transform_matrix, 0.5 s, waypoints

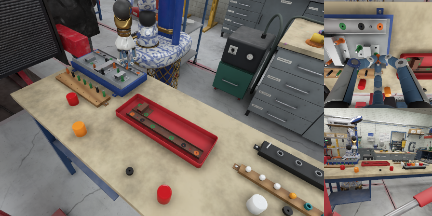R 434 178 96, 1 -1 -100, 50 87 0, 6, tips 0 -10 146, 9 6 146, -11 6 146. Base. Camera 993 786 611, -58 -39 -71, -60 80 5
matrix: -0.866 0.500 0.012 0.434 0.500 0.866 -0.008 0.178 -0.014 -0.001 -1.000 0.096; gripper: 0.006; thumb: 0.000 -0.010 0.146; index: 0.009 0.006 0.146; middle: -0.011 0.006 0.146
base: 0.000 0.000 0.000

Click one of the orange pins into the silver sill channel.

matrix: -0.862 0.507 0.004 0.365 0.507 0.862 -0.003 0.184 -0.005 0.000 -1.000 0.060; gripper: 0.000; thumb: 0.000 0.003 0.138; index: -0.007 -0.004 0.135; middle: 0.007 -0.004 0.134
